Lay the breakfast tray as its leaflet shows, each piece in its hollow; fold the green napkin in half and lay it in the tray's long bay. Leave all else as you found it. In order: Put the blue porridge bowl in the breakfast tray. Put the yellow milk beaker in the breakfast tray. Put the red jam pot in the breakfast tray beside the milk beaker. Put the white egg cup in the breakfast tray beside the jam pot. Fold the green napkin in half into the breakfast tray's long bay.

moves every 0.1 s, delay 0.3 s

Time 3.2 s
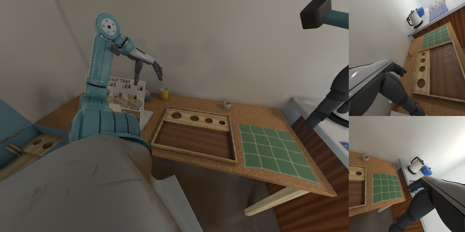C542 R572536293500600500589500546096t515488623i521606624m504606625e576499213 L470558376500600500411500454096t515512623i521394624m504394625e424568335 E563542

L515504500497501498500e510505506
L518505500496502497500e511505506
L521504499496502497500e512505506
L523504498496502497500e514505507
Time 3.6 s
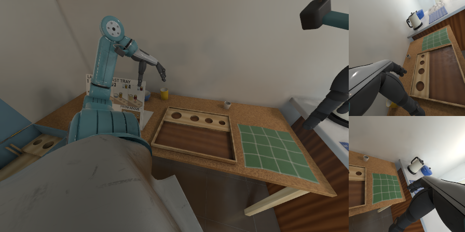C542 R572536293500600500589500546096t515488623i521606624m504606625e576499213 L475559376502600497411501455096t515512623i521394624m504394625e426569337 E563542

L526503498496502496500e516505508
L529503498495503496500e517504509
L531502496495504497500e518503509
L533500494496504497500e521502510
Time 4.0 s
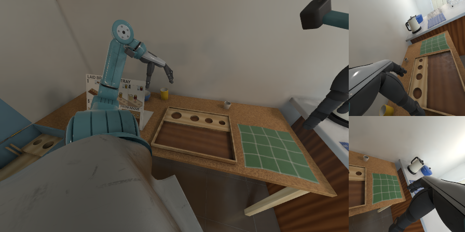C542 R572536293500600500589500546096t515488623i521606624m504606625e576499213 L483561376506599492410501457096t515512623i521394624m504394625e431571340 E563542

L535498493496503497500e522501510
L537497492496503497500e524499511
L538495491496504498500e524497511
L538493490497504499500e525495511
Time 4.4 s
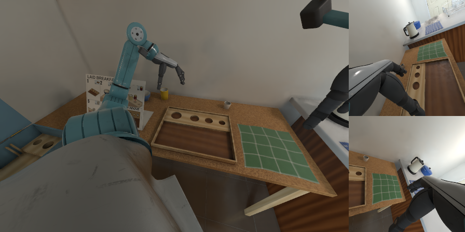C542 R572536293500600500589500546096t515488623i521606624m504606625e576499213 L498561373510598484407503462096t515512623i521394624m504394625e439572343 E563542

L537491488498504499500e525493511
L537489486498504499500e525491510
L536488486498503500500e524489510
L534487485499502500500e523486509
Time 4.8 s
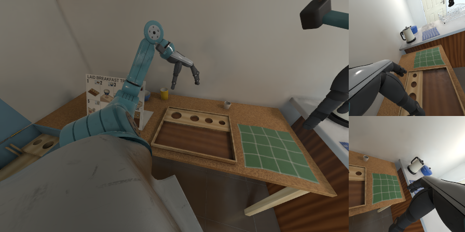C542 R572536293500600500589500546096t515488623i521606624m504606625e576499213 L514559369510597478406503467096t515512623i521394624m504394625e449570348 E563542

L533487485500502501500e522485508
L531485485501502501500e521482508
L528485485502501502500e519480507
L525485485502500502500e517479506
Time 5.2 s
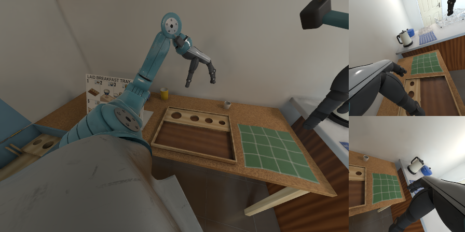C542 R572536293500600500589500546096t515488623i521606624m504606625e576499213 L528554363509597476404501471096t515512623i521394624m504394625e459565353 E563542

L523485486502498502500e514477505
L521486488503497502500e512477504
L518486490504497502500e509476503
L515487492504496503500e508475502
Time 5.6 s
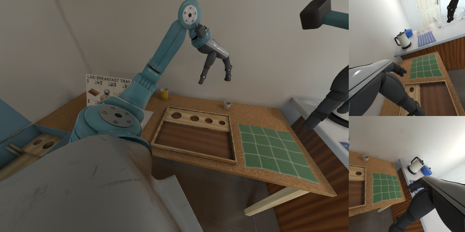C542 R572536293500600500589500546096t515488623i521606624m504606625e576499213 L539548357505597478404499473096t515512623i521394624m504394625e468557356 E563542

L512488494504495503500e505474502
L510489496504494502500e502475501
L507489499504493502500e499478500
L505489501504493501500e498478499
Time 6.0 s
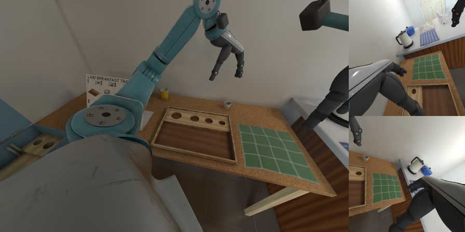C542 R573537293500600500589500546096t515488623i521606624m504606625e576499213 L547542353501599484406496467096t515512623i521394624m504394625e473546357 E563542

L504490502504493501500e497479499
L502491504503492501500e497479498
Re500498499 L501492505503492501500e496481497
Re500498499 L499492505503492501500e495482497
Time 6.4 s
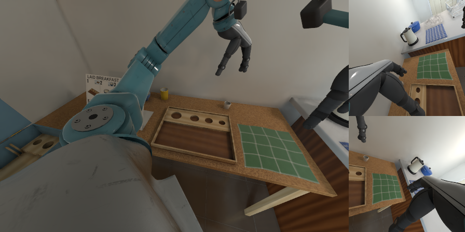C542 R572536293500600500589500546096t515488623i521606624m504606625e576499213 L550537353500600490410496458096t515512623i521394624m504394625e473536357 E563542

L498493506503492501500e495484497
L498493507503492500500e494486497
L497494507503493500500e494487497
L496495507502494500500e493489497
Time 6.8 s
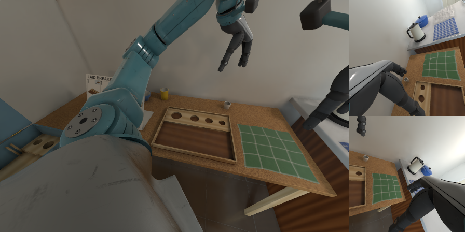C542 R572537293500600500589500546096t515488623i521606624m504606625e576499213 L550534355499600495415496447096t515512623i521394624m504394625e472528356 E563542

L496495507502494499500e494492498
L497496506501495499500e495493498
R500500500 L497496505501496500500e496493498
L497497505501496500500e497494498
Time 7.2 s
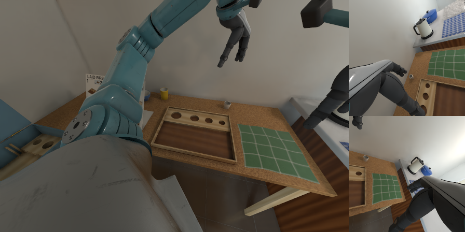C542 R572536293500600500589500546096t515488623i521606624m504606625e576499213 L549531358499600498421498438096t515512623i521394624m504394625e469521355 E563542

L498498504501497500500e497497499
L499499502e498497499
L499499501500499500500
hold
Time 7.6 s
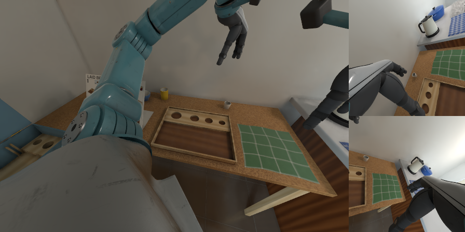C542 R572536293500600500589500546096t515488623i521606624m504606625e576499213 L548530360500600500425500434096t515512623i521394624m504394625e467519354 E563542

L500500500
hold
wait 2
B501500502
B502501508
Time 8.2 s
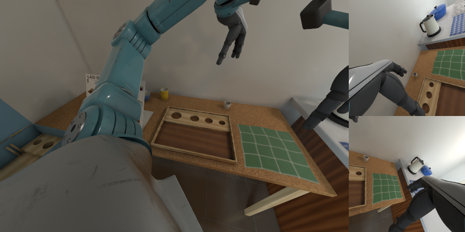C542 R572536293500600500589500546096t515488623i521606624m504606625e576499213 L547530361500600500426500433096t515512623i521394624m504394625e467518354 E563542

B504502515
B505503521
B507504527
B509504534
B510505540
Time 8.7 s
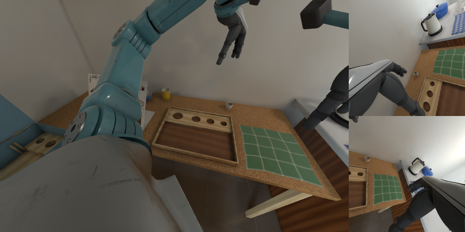C542 R572536293500600500589500546096t515488623i521606624m504606625e576499214 L547530361500600500426500433096t515512623i521394624m504394625e466518354 E563542

B511506545
B513507550
B514507555
B515508560
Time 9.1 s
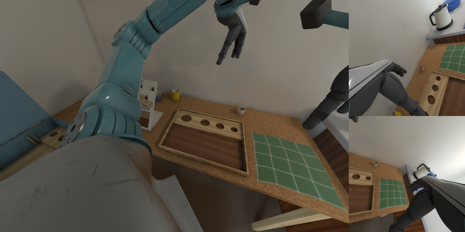C542 R572536293500600500589500546096t515488623i521606624m504606625e576499213 L547530361500600500426500433096t515512623i521394624m504394625e467518354 E563542

B516509565
B517509569
B518510572
B519511575
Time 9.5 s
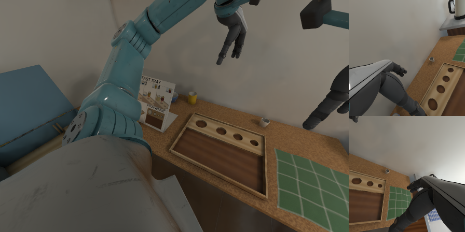C542 R572536293500600500589500546096t515488623i521606624m504606625e576499213 L547530361500600500426500433096t515512623i521394624m504394625e467518354 E563542

B519511578
B520511580
B520511581
B520511582
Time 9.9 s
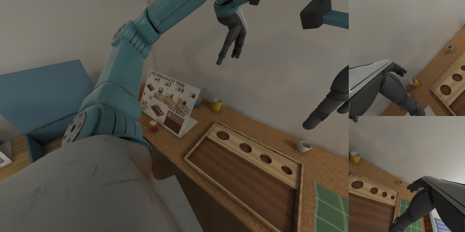C542 R572536293500600500589500546096t515488623i521606624m504606625e576499217 L547530361500600500426500433096t515512623i521394624m504394625e463518355 E563542

B521512583
B521512583
B520512583
B520511582
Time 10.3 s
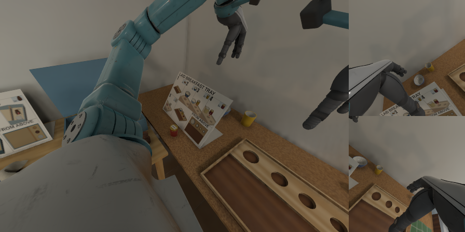C542 R572536293500600500589500546096t515488623i521606624m504606625e576499213 L547530361500600500426500433096t515512623i521394624m504394625e467518354 E563542

B520511580
B520511578
B519510575
B518510572
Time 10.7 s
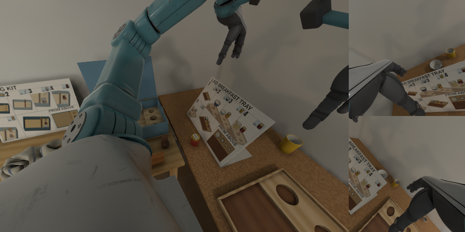C542 R572536293500600500589500546096t515488623i521606624m504606625e576499213 L547530361500600500426500433096t515512623i521394624m504394625e467518354 E563542

B517510569
B516509565
B515508561
B514507556
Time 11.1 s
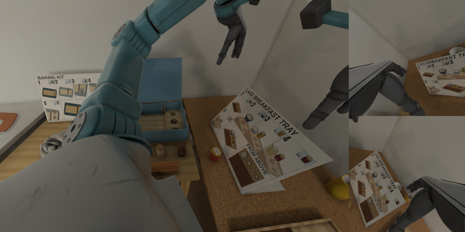C542 R572536293500600500589500546096t515488623i521606624m504606625e576499217 L547530361500600500426500433096t515512623i521394624m504394625e464518354 E563542

B513507551
B512506546
B510505541
B509504535
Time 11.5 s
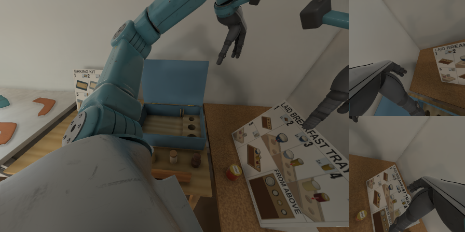C542 R572536293500600500589500546096t515488623i521606624m504606625e576499213 L547530361500600500426500433096t515512623i521394624m504394625e467518354 E563542

B507504528
B505503521
B504502515
B503501509
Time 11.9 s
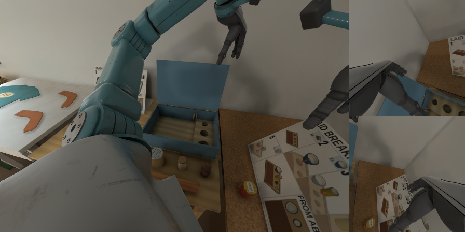C542 R572536293500600500589500546096t515488623i521606624m504606625e576499215 L547530361500600500426500433096t515512623i521394624m504394625e465518354 E563542

hold
hold
hold
hold
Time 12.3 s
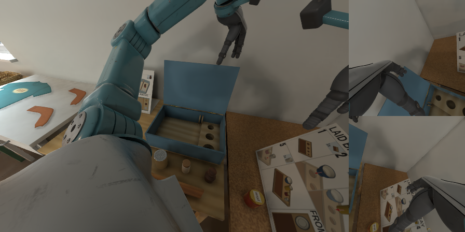C542 R572536293500600500589500546096t515488623i521606624m504606625e576499213 L547530361500600500426500433096t515512623i521394624m504394625e467518354 E563542

hold
Ri500501500
Rt500495498i500506497m500503498
Rt499488494i500515492m500510494
Rt499481489i500519488m500514491
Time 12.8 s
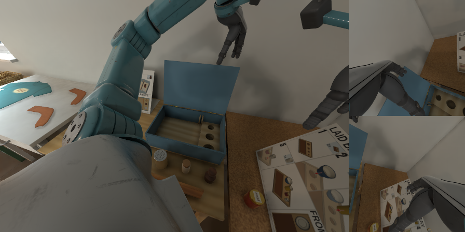C542 R572536293500600500589500546096t515488623i521606624m504606625e576499213 L547530361500600500426500433096t515512623i521394624m504394625e467518354 E563542

Rt500480485i500520486m500520485
Ri500513488m500515489
Ri500508492m500510492
hold
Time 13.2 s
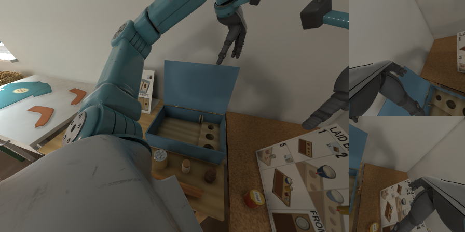C542 R572536293500600500589500546096t514474616i521620617m504617619e576499213 L547530361500600500426500433096t515512623i521394624m504394625e467518354 E563542

hold
R508500496t500503503i500494504m500496504
R518500491t500505505i500494505m500495504
R531500484m500495505
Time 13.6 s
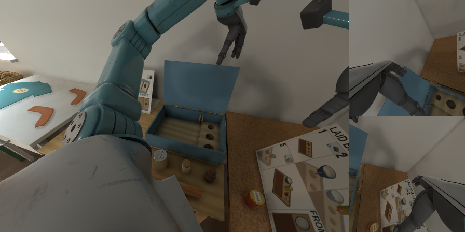C542 R572536293500600500589500546096t515464607i521630607m504630609e576499213 L547530361500600500426500433096t515512623i521394624m504394625e467518354 E563542

R540500479500499500500i500501500m500499500
R546500475t500504502i500497501m500498501
R548500474500499500500t500499500i500499501
R549500474500499500500t500501500i500497502
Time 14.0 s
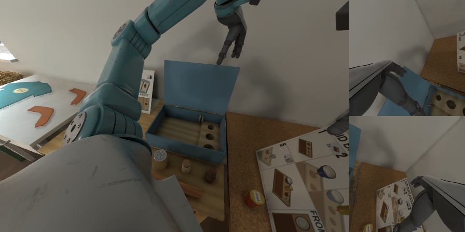C542 R579536289500600500589500546096t515468611i521625612m504626612e580500209 L547530361500600500426500433096t515512623i521394624m504394625e467518354 E563542

R549500475t500507504i500494504m500497502
R550500474500499500500t500500501i501500500m500500501
R550500474t500502501i500498501m500499500
R549501474t500496498i500503498m500501499
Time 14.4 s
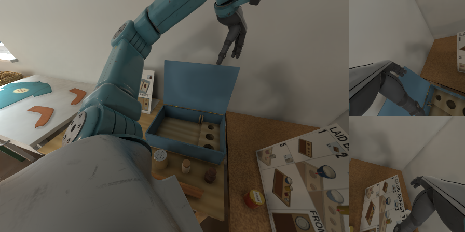C542 R599536279500600500588500548096t515469612i521623613m504624613e588504196 L547530361500600500426500433096t515512623i521394624m504394625e467518354 E563542

R549502475500499499500
R549503475t500498499m500501500
R549504474
R549506474500499500500
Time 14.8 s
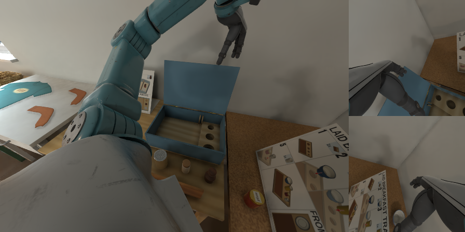C542 R623537267499600500587500549096t515471613i521621614m504623614e593508185 L547530361500600500426500433096t515512623i521394624m504394625e467518354 E563542

R548510475
R543519478
R539530480500499499500
R531541484
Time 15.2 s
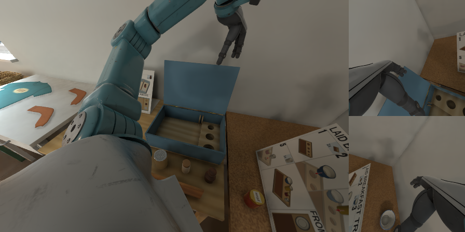C542 R644539256499600500586501550096t515470613i521623613m504624614e596513180 L547530361500600500426500433096t515512623i521394624m504394625e467518354 E563542

R524547487
R518551490
R514553493
R510554495
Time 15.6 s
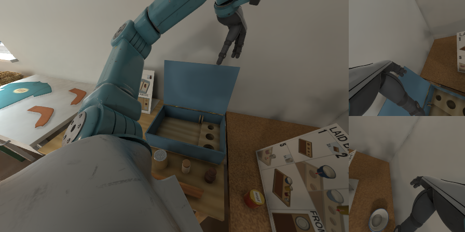C542 R659553248500600500586500551096t515470613i521623613m504624614e599521177 L547530361500600500426500433096t515512623i521394624m504394625e467518354 E563542

R507555497
R505555497
R504555498
R503555498
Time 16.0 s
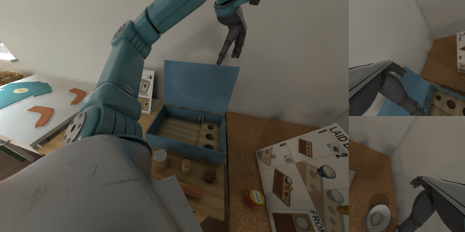C542 R664572245500600500586500551096t515470613i521623613m504624614e601532174 L547530361500600500426500433096t515512623i521394624m504394625e467518354 E563542

R502555499
R501551500
R501546500
R501535500
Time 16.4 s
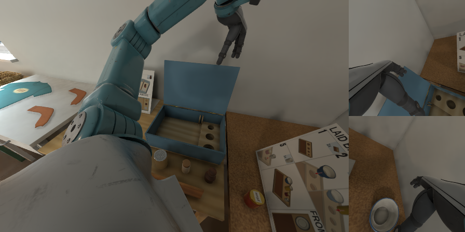C542 R666596244500600500586500551096t515470613i521623613m504624614e601543174 L547530361500600500426500433096t515512623i521394624m504394625e467518354 E563542

R500524500
R500512500
hold
hold
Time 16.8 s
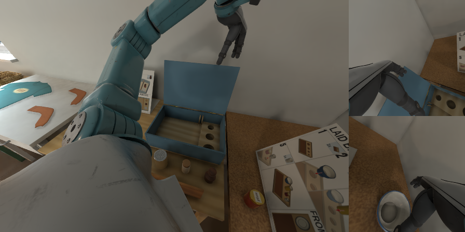C542 R667615244500600500586500551096t515470613i521623613m504624614e600552176 L547530361500600500426500433096t515512623i521394624m504394625e467518354 E563542

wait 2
R500505499t500505503i500496503m500495504
R500512498
R500517499500499500500i500496503m500495504
R500518500i500496503m500495503
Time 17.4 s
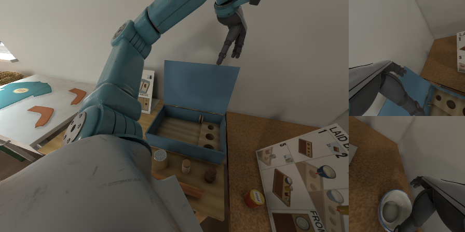C542 R667618244500600500586500551096t515470613i521623613m504624614e600554177 L547530361500600500426500433096t515512623i521394624m504394625e467518354 E563542

R500516500t500502501i500496503m500495504
R500513500i500496503m500495503
R500508500t500503502i500496503m500495503
Rt500503502i500496503m500495503
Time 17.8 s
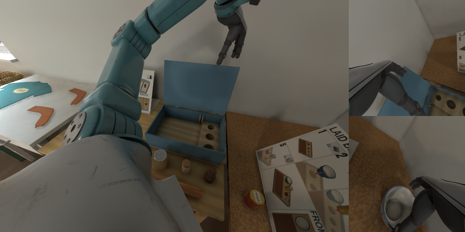C542 R667625243500600500585500552096t515475616i521618617m504617619e600557178 L547530361500600500426500433096t515512623i521394624m504394625e467518354 E563542

Rt500504502i500495503m500495503
Rt500504502i500494503m500495502
Rt500503502i500494503m500495502
Rt500503502i500495503m500495501
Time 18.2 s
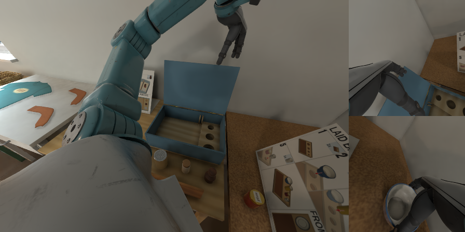C542 R667628243500600500586500552096t515478617i521614620m504612622e599559179 L547530361500600500426500433096t515512623i521394624m504394625e467518354 E563542

Rt500498499i500501500m500496501
Ri500500499m500495500
Rm500495500
Rm500495500
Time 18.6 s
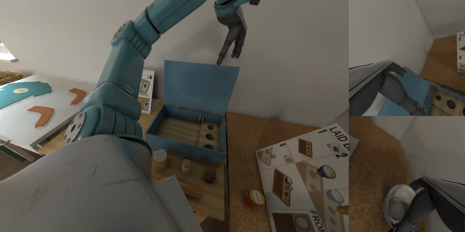C542 R667628243500600500586500552096t515480619i521609623m504605625e599559179 L547530361500600500426500433096t515512623i521394624m504394625e467518354 E563542

Ri500502499m500494500
Ri500503499m500495500
Rt500504502i500501500m500499501
Rt500512504i500495502m500497501
Rt500519505i500489503m500495500
Rt500518504i500489503m500491500
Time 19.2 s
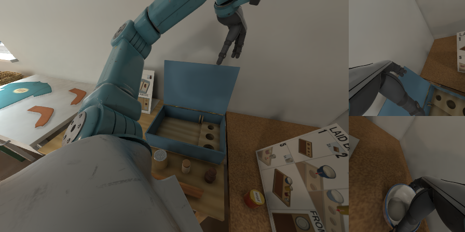C542 R667628243500600500586500552096t515478618i521611621m504598625e599559179 L547530361500600500426500433096t515512623i521394624m504394625e467518354 E563542

Ri500490503m500487500
Rt499512503i500489503m500485500
hold
R500499500t498511503
R500492500
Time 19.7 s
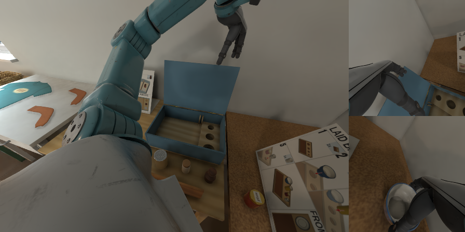C542 R667628243500600500586500552096t516486621i521607622m504601625e599559179 L547530361500600500426500433096t515512623i521394624m504394625e467518354 E563542

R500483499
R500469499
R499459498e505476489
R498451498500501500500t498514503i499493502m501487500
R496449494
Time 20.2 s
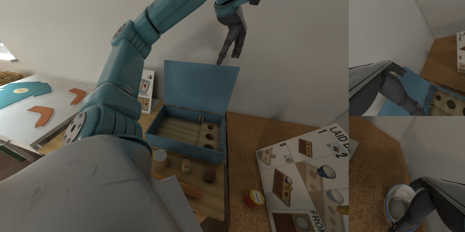C542 R666623243500600500586500552096t516484621i521605623m504600625e599557178 L547530361500600500426500433096t515512623i521394624m504394625e467518354 E563542

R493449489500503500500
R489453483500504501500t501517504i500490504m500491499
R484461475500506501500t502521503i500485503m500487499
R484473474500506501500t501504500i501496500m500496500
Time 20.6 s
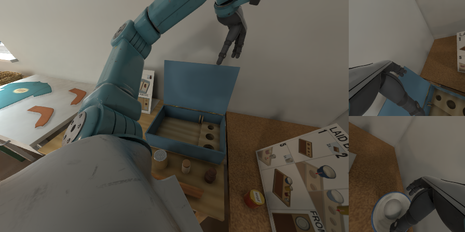C542 R665603241501600500586499551085t514495624i521599625m504590625e601546172 L547530361500600500426500433096t515512623i521394624m504394625e467518354 E563542

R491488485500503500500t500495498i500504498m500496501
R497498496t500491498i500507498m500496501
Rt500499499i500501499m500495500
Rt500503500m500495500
